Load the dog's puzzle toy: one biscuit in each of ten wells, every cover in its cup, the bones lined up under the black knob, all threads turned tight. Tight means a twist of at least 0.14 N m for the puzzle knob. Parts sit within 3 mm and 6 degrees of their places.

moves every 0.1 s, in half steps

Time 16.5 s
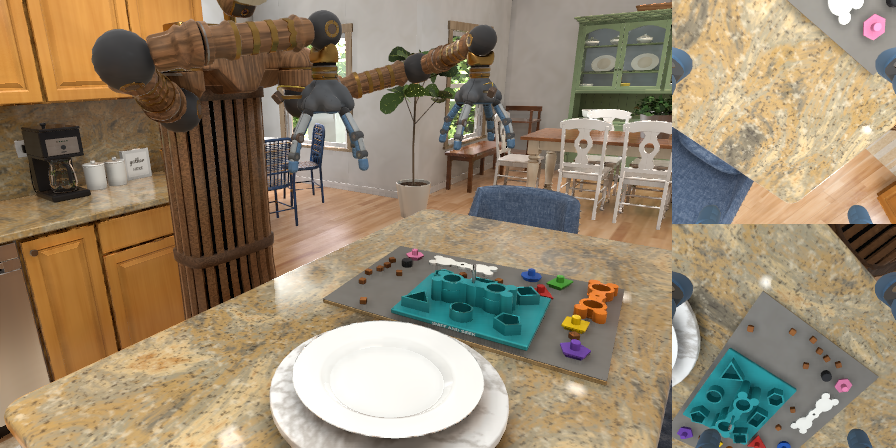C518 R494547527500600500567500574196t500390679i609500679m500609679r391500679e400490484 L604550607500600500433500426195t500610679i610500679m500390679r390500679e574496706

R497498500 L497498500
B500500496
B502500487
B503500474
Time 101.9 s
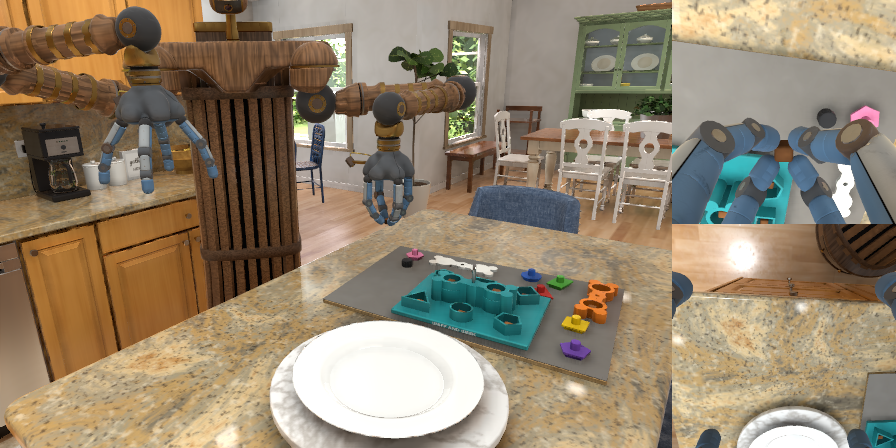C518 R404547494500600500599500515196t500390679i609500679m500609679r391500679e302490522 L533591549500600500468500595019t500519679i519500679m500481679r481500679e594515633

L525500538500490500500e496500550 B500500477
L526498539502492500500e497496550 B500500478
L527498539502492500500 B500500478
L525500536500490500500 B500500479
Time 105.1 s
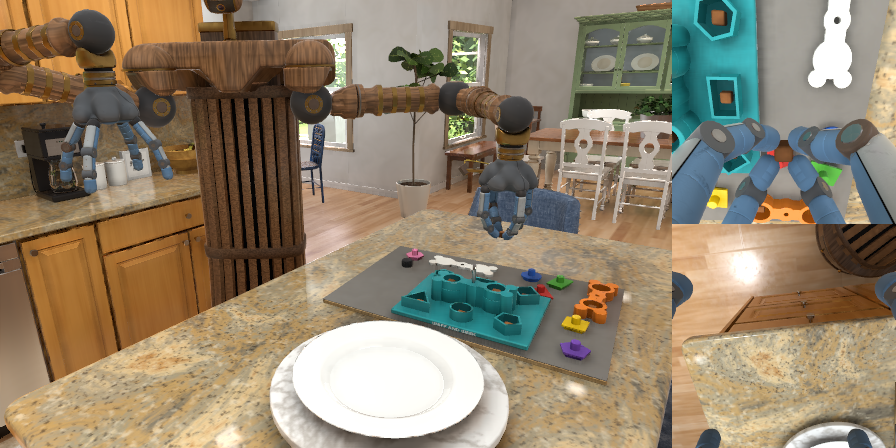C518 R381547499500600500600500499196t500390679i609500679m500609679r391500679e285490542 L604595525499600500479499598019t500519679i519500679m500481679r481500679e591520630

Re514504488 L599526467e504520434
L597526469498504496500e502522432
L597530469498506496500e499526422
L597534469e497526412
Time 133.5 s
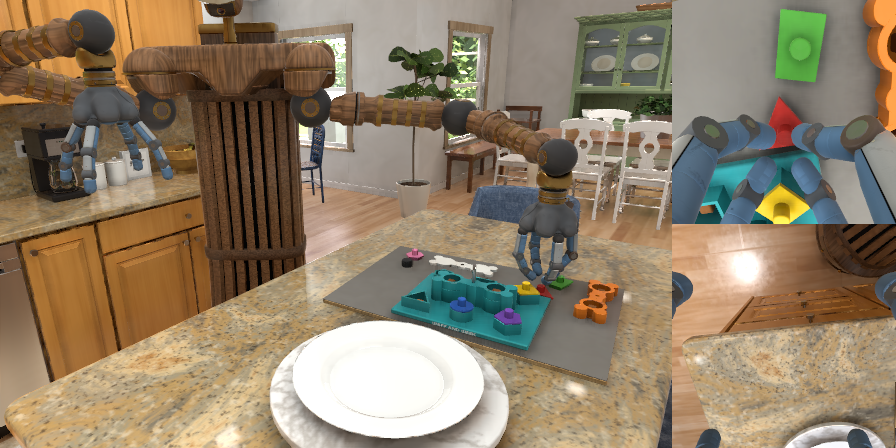C518 R381547499500600500600500499196t500390679i609500679m500609679r391500679e285491542 L622619510499600500600501498026t500523679i523500678m500477679r477500679e591532610

L498540500t500499500i499500500m500501500r502500500
L496524502e495514482
L496512504t500498501i499500501m500501501r501500501
L498502502t500495500i496500501m500504501r504500501
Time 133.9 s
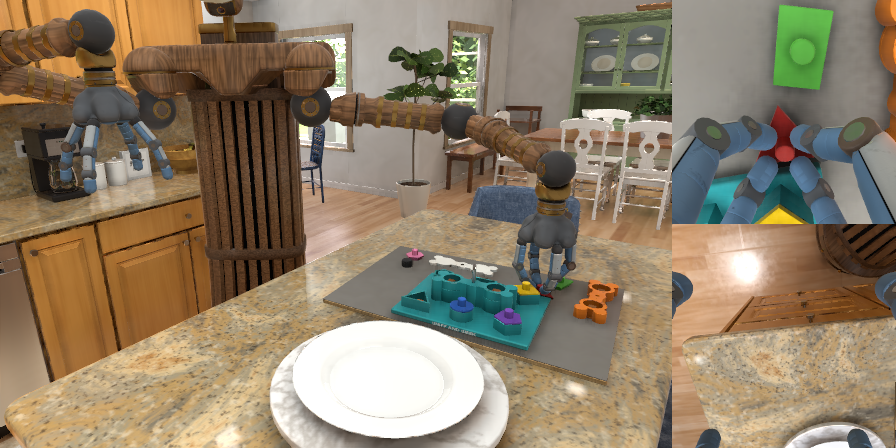C518 R381547499500600500600500499196t500390679i609500679m500609679r391500679e285490542 L622624510499600500600501498022t500521679i522500679m500479679r479500679e590534610

L498502502t500494500m500505500r505500500
Lt500494500i494500500m500506500r506500500
Lt500497500i494500500m500506500r506500500
L496498502t500500499i494500499m500501499r501500499
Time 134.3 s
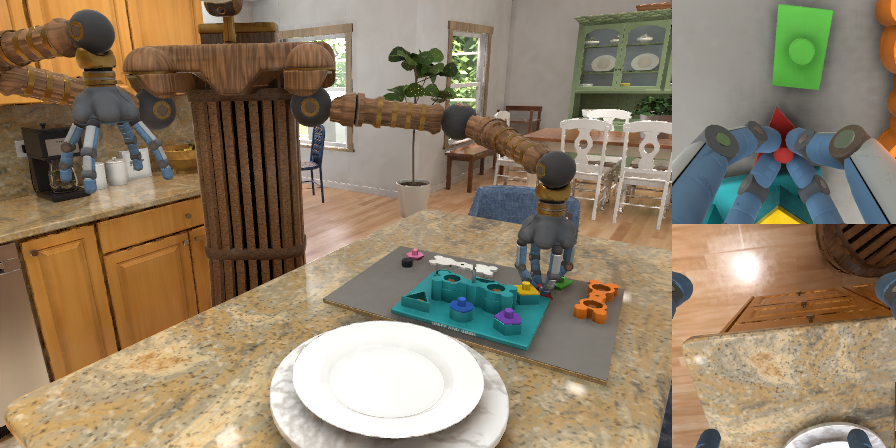C518 R381547499500600500600500499196t500390679i609500679m500609679r391500679e285491542 L622624510499600500600501498014t500516680i517500680m500483681r483500681e590535610

Lt500496498i496500498m500506497r505500497
L498496502t500491495i491500494m500511493r511500493
L498476502t500490495i490500493m500513493r513500493
L492452500
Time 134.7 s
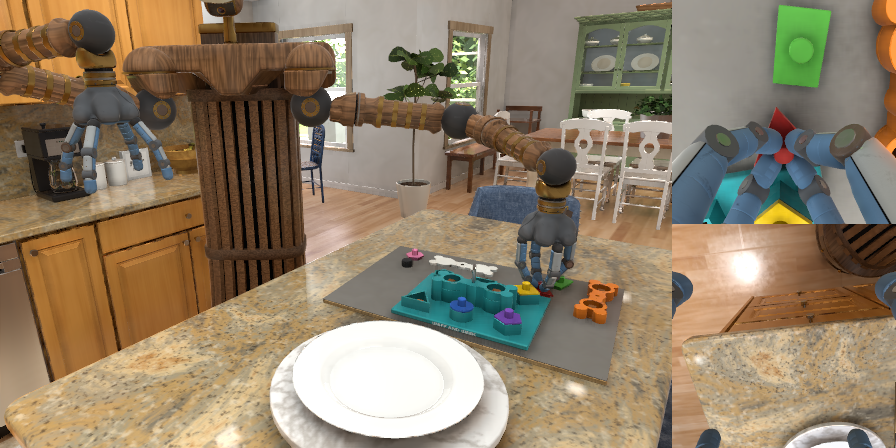C518 R381547498500600500600500499196t500390679i609500679m500609679r391500679e285491542 L622621510499600500600501498012t500515679i516500679m500484679r484500679e590534610

L470430497500498500500
L444420492500498500500m499512494e502460494
L421424485i489500494m499513493e502462486
L407434483500498500500t500490495i488500494m499514493r514500493e499470482
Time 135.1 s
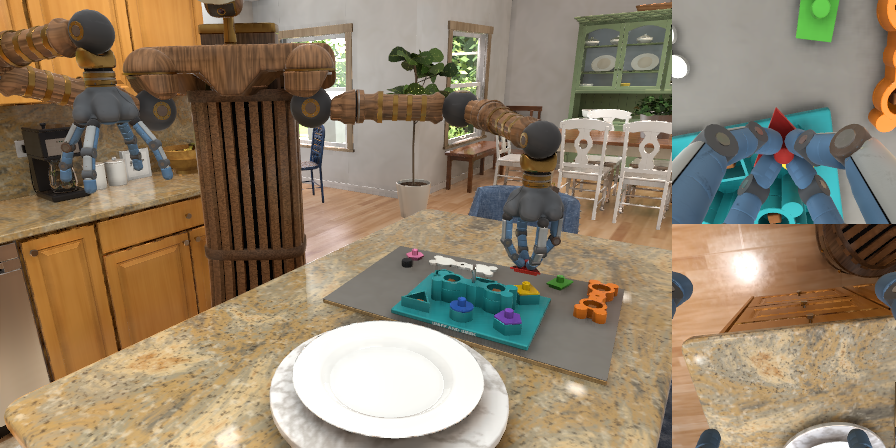C518 R381547499500600500600500499196t500390679i609500679m500609679r391500679e285491542 L609605507500600500600500499012t500515679i516500679m500484679r484500679e591526612

L399446479t500489494i486500492m499516491r516500491e499476474
L397452479t500488494m499517491e499482468
L393462480502498502500e497492462
Re512494490 L393464480t500489494e495486458
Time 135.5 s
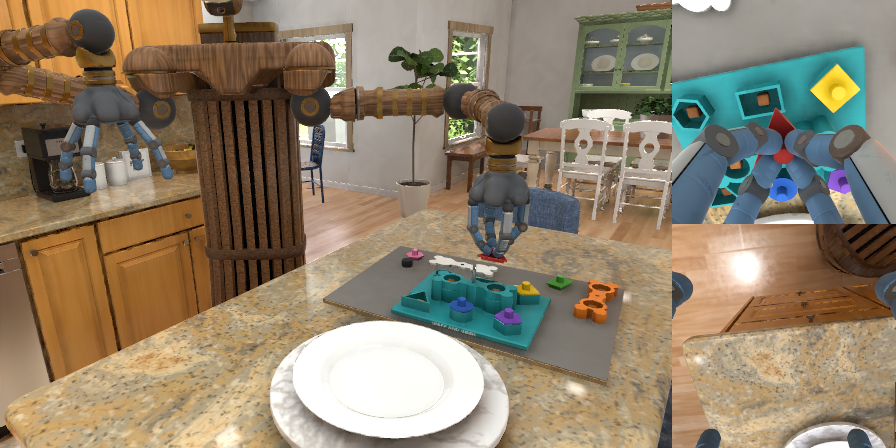C518 R381547498500600500600500499196t500390679i609500679m500609679r391500679e285490542 L587596502501600500600499501012t500515679i516500679m500484679r484500679e591520609

L389476480500498502500e494494454
Re514508488 L387482478e494498448
L387492478500498502500e490500440
L389506480e490510438
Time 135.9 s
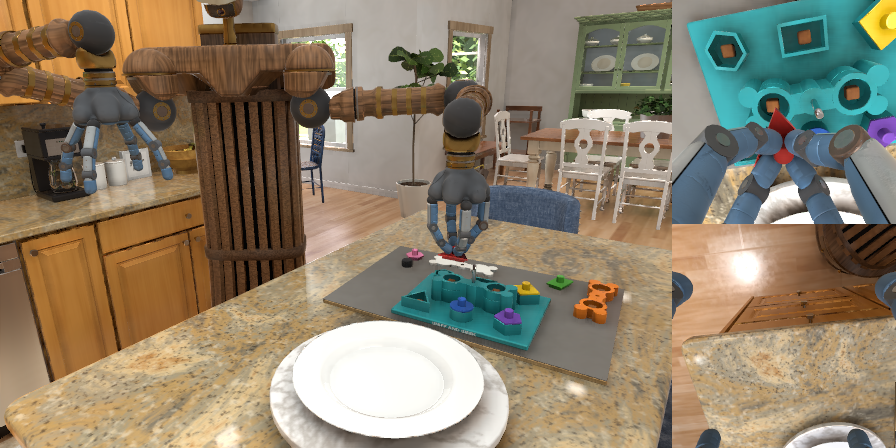C518 R381547499500600500600500499196t500390679i609500679m500609679r391500679e285491542 L563593497501600500600500503012t500515679i516500678m500484679r484500679e590517601

L397526479500498502500e488522438
L407548483e488534438
L434568490e488548454
L464568493e491544468
